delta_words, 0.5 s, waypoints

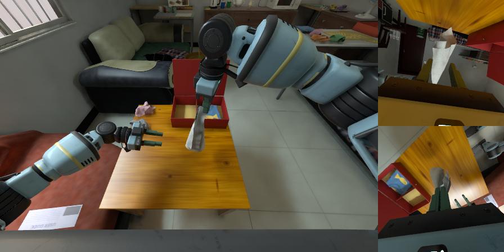R 59 292 324, -1 100 0, -38 -1 -93, 2. L -132 470 319, 96 28 4, -4 -1 100, 41. Base. Head 0 50. Camera 1225, 0 77 64, 100 0 0

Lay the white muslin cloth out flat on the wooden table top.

R right 1 near 2 cw 19 close 2 L right 8 down 7 near 2 ccw 2 tipright 3 B500500500
